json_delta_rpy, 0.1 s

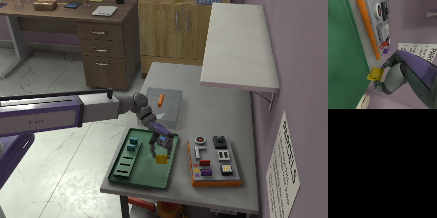R 614 256 86, 4 -71 -70, 100 6 -1, 18, tips 15 18 122, 15 70 123, 7 33 71, -8 29 64, -17 31 56. Base. Camera 752 -658 997, -12 80 -59, 99 15 0

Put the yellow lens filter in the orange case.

{"arm": {"position": {"x": 22.5, "y": 0.2, "z": 1.6}, "rotation": {"roll": 0.0, "pitch": -0.1, "yaw": 1.1}, "grip": 0.03}}
